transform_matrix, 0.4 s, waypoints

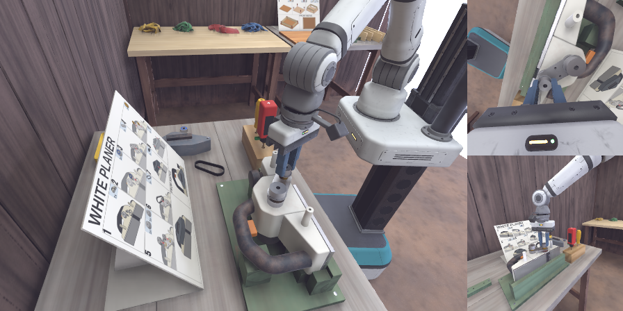R 485 422 168, 0 1 -100, 76 64 1, 25. Base. Camera 620 842 537, -3 -78 -63, -100 0 4
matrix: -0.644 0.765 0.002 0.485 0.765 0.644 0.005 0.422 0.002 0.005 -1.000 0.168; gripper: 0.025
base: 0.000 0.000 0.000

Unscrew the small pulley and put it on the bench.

matrix: -0.784 0.620 -0.001 0.486 0.620 0.784 0.002 0.422 0.002 0.001 -1.000 0.168; gripper: 0.014
